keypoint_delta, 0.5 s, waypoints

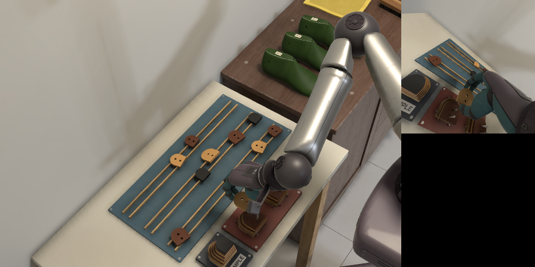R 33 1122 679, -1 100 1, -79 -2 62, 38, tips 14 20 124, 24 73 125, 6 74 125, -10 42 56, -22 42 51. Base. Camera 1211, -5 78 62, 100 6 0

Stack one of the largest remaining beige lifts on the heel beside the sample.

R524505475489500508512500491t501517497i499491498m500492498r500500500l501499501
